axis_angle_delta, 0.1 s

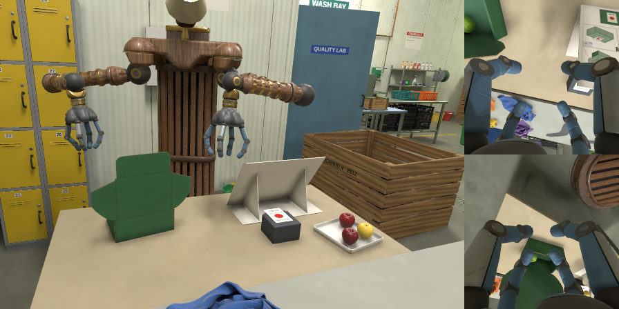R 489 -372 268, 13 17 -98, -16 98 15, 49, tips 0 -35 179, 35 0 179, 0 34 179, -35 0 179. L 635 247 314, 22 -5 -97, -94 26 -23, 99, tips 0 59 179, 59 0 179, 0 -60 179, -60 0 179. Base. Camera 1857 249 682, -96 2 -29, 1 100 5

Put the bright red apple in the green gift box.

right position: 0.0 0.0 0.0; rotation: -0.96 0.27 0.01 0.1; gripper: 4.9; index: 0.0 0.0 0.0; middle: 0.0 0.0 -0.1; ring: 0.0 0.0 0.0
left position: 0.2 6.5 0.6; rotation: 0.28 0.95 -0.12 4.1; gripper: 10.0; thumb: 0.0 0.1 0.0; index: 0.0 0.0 0.0; middle: 0.0 0.0 0.0; ring: 0.0 0.0 0.0
base: 0.0 0.0 0.0
